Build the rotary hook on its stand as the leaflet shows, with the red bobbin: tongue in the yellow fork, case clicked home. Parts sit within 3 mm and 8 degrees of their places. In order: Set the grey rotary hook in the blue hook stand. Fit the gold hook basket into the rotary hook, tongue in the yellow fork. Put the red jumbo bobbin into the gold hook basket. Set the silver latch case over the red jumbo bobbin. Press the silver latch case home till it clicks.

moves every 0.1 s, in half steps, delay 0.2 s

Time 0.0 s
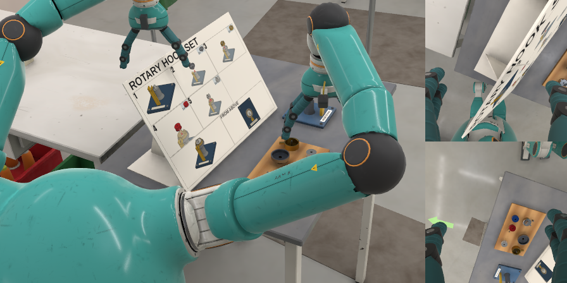C536 R546673496501600500401501516126t500425646i512574647m488574647e552637426 L457666566500600500599500485126t500575645i512426647m488426647e395629529

hold
B499499501
B498497504
B495495508
B493492513
B490489517
B488486521
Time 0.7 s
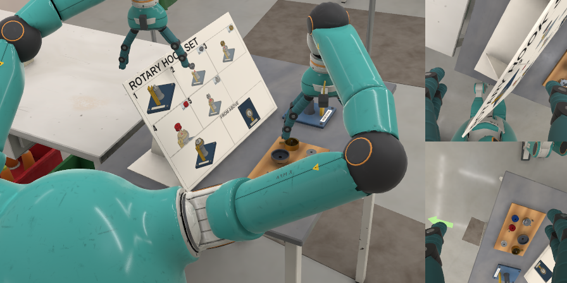C536 R546673497501600500401501514126t500425646i512574647m488574647e554637426 L456666565500600500599500486126t500575645i512426647m488426647e395629526

B486483524
B484480528
B482478532
B480476536
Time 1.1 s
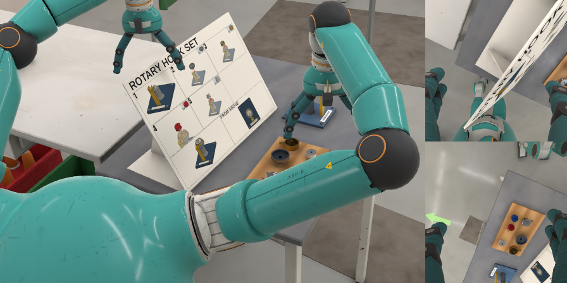C536 R548673498501600500400501507126t500425646i512574647m488574647e561637429 L453666560500600500600500493126t500575645i512426647m488426647e395629516

B479474539
B477471541
B475469544
B474467547
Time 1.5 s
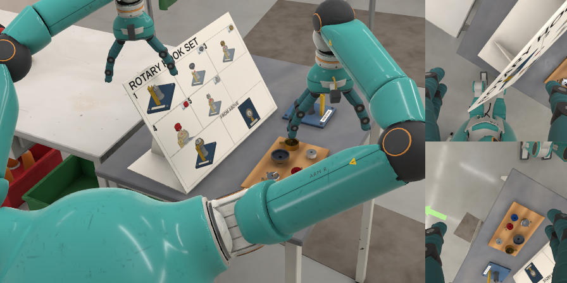C536 R550673501501600500400501496126t500425646i512574647m488574647e571637433 L448666552501600500600499504126t500575645i512426647m488426647e396629501

B473466550
B471464553
B470462554
B469461555
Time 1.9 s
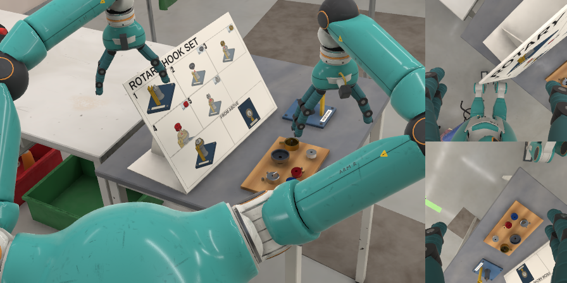C536 R552673505501600500402501482126t500425646i512574647m488574647e583637441 L444666541501600500598499519126t500575645i512426647m488426647e400629482

B469460557
B469460558
B468459559
B467459559
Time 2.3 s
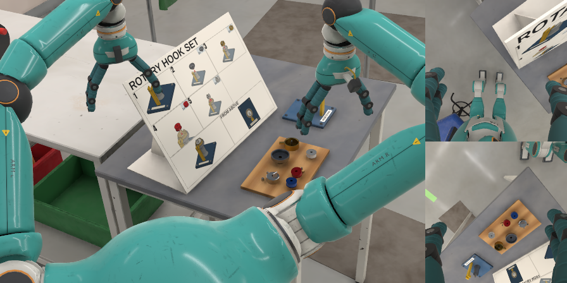C536 R555673509501600500406501465126t500425646i512574647m488574647e596637453 L442666526501600500594499535126t500575645i512426647m488426647e408629461

B467458560
B468458560
B468459559
B468459559
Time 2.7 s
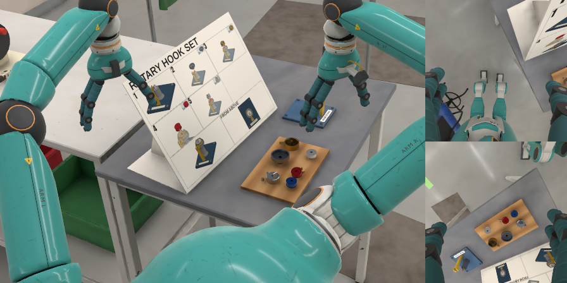C536 R556673514501600500413501451126t500425646i512574647m488574647e604637463 L442666513501600500587499549126t500575645i512426647m488426647e417629446

B469460558
B469461556
B470462555
B471464552
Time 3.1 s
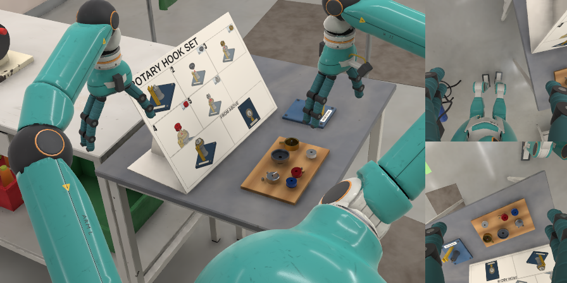C536 R556673520501600501423501436126t500425646i512574647m488574647e613637478 L444666498500600500577499564126t500575645i512426647m488426647e432629428

B472465551
B473466549
B475468546
B476470543
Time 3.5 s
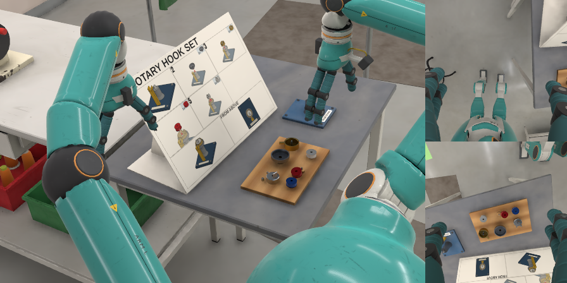C536 R555673525501600501436501423126t500425646i512574647m488574647e619637496 L449666484500600500564499577126t500575645i512426647m488426647e452629411

B477473540
B479475537
B481477534
B483479530
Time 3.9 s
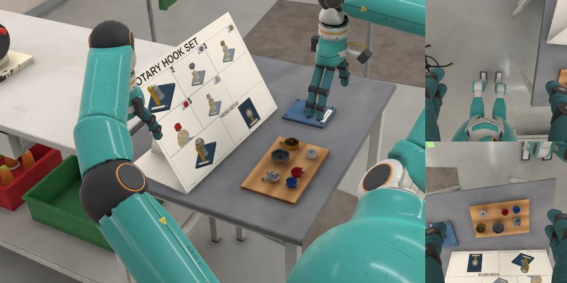C536 R554673529500600501446501416126t500425646i512574647m488574647e622637508 L454666475500600500554500584126t500575645i512426647m488426647e466629403

B485482526
B488485523
B490488519
B492490514
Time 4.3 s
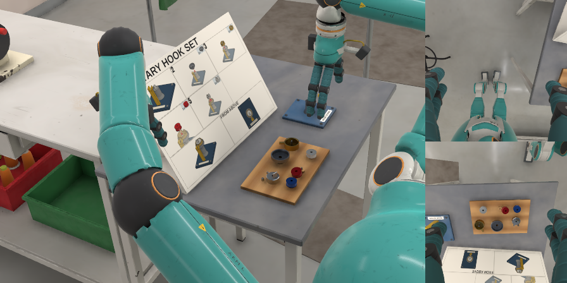C536 R553673532500600501454501411126t500425646i512574647m488574647e622637516 L459666469500600500546500589126t500575645i512426647m488426647e476629398

B494493510
B496496507
hold
hold
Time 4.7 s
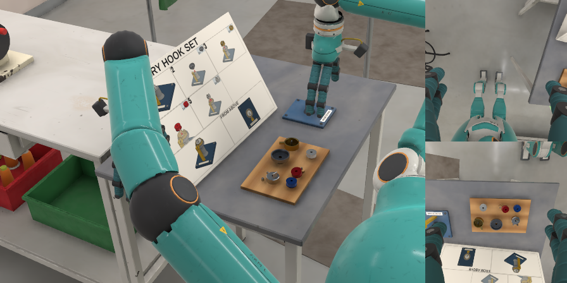C536 R553673533500600501457501409126t500425646i512574647m488574647e622637519 L460666466500600500542500591126t500575645i512426647m488426647e479629397

hold
hold
hold
hold
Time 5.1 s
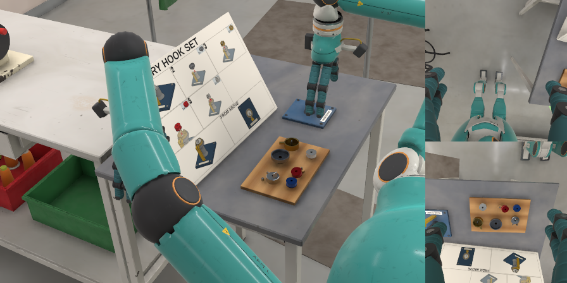C536 R552673533500600501458501409126t500425646i512574647m488574647e622637519 L460666466500600500542500591126t500575645i512426647m488426647e480629397

hold
R493510503500498500500t500505500i500495500m500495500
R486520507500496500500t500512500i500488500m500488500
R479534512500494500500
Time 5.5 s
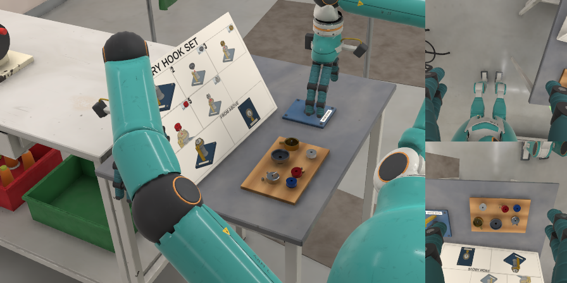C536 R552674533500600501458501409126t500426646i512573647m488573647e622638520 L460666466500600500542500591126t500575645i512426647m488426647e480629397

R472544516500492500500t500510499i500489499m500489499
R463556521500490500500t500507499i500489499m500489499
R456566525500490500500t500506500i500489500m500489500
R451572526500490500500t500506500i500488500m500488500
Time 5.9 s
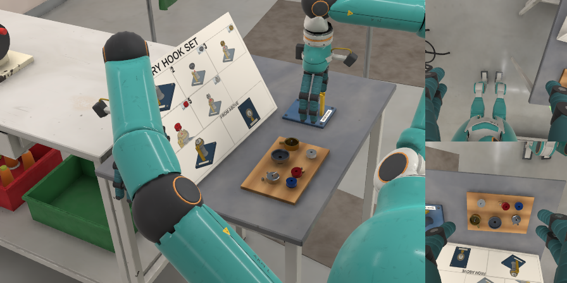C536 R546683536500600501464501407101t500439645i512558647m488558647e618640524 L461666466500600500542500591126t500575645i512426647m488426647e480629397

R449572526500492502500t500506500i500487500m500487500
R454568525500492502500t500507500i500488500m500488500
R458564524500490500500t500508500i500489500m500489500
R465558519500490500500t500509500i500495500m500495500
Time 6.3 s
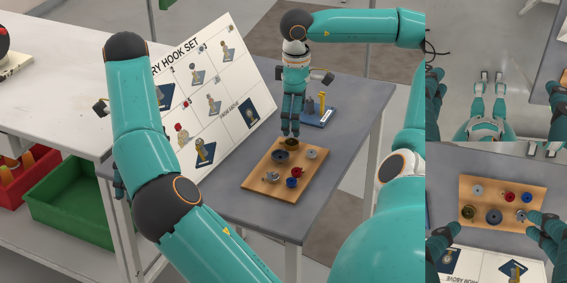C536 R536697541500600500469500405083t500445645i512545646m488545646e611645531 L460666466500600500542500591126t500575645i512426647m488426647e480629397

R475546513500494502500t500509500i500496500m500496500
R486532507502496502500t500509500
R493522505t500498500
R498510502500498500500t500506499i500492499m500492499
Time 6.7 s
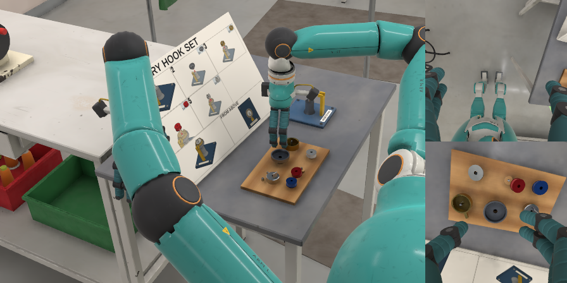C536 R529709545500600500476500403064t500457646i512538647m488538647e604653538 L460666466500600500542500591126t500575645i512426647m488426647e480629397

Rt500503500i500499500m500499500
R500500500t500505500
Rt500503500
Rt500502500
